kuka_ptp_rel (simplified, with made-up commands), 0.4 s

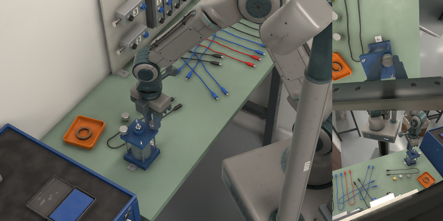R joints -33 25 24 113 -14 44 125, 334 362 147, 0 0 -100, -87 -50 0, 23. Torso joints 514. Base. Camera -678 629 1336, 65 -20 -74, -34 -94 -5

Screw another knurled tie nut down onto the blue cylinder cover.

PTP_REL {A1 0.89, A2 0.25, A3 1.18, A4 -0.11, A5 -0.81, A6 0.27, A7 -3.74}
GRIP(0.0)
